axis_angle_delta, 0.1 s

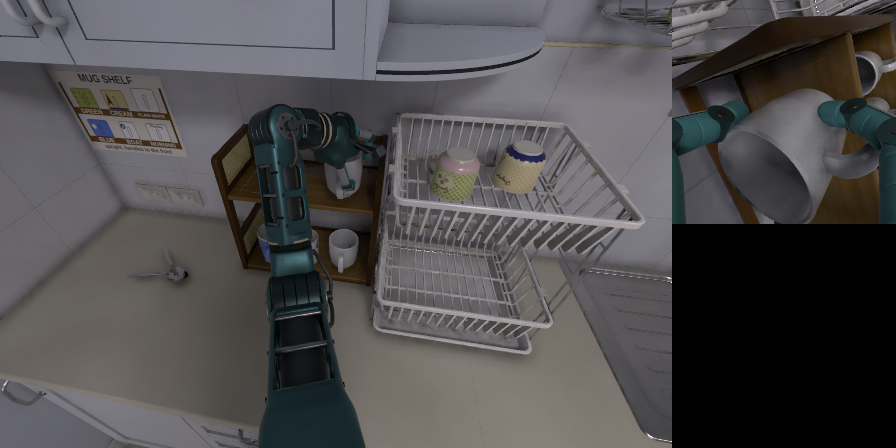R 703 -45 376, 52 -29 -80, -31 81 -50, 77, tips 0 -39 151, 33 19 151, -55 32 152. Base. Head -1 41. Camera 115 -2 725, 75 -2 -66, -2 -100 0

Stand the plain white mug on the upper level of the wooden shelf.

position: 1.6 -1.1 -0.7; rotation: -0.20 -0.19 -0.96 2.6; gripper: 6.2; thumb: -0.1 1.6 -0.4; index: -3.5 -0.5 -1.4; middle: 4.5 -2.4 -1.0
